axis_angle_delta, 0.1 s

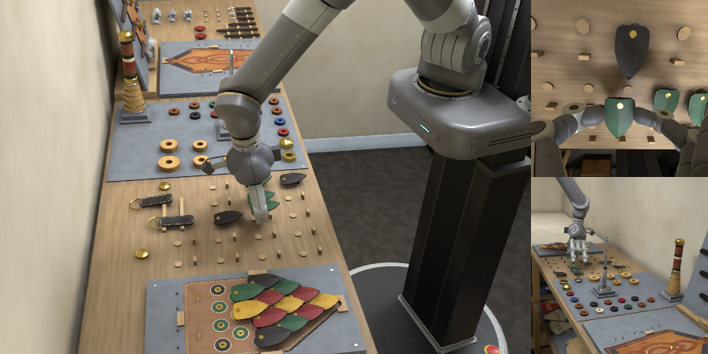R 506 8 48, -16 -1 -99, -21 -98 4, 34, tips 0 -30 158, 30 119 162, 0 27 160, -30 114 166. Base. Camera 864 953 861, -30 -75 -59, -93 36 2

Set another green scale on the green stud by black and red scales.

position: 1.9 4.1 0.9; rotation: -0.78 0.57 0.24 0.6; gripper: 3.1; thumb: 0.0 0.1 -0.1; index: 0.0 0.0 -0.1; middle: 0.0 -0.2 -0.1; ring: 0.0 0.5 -0.5
base: 0.0 0.0 0.0
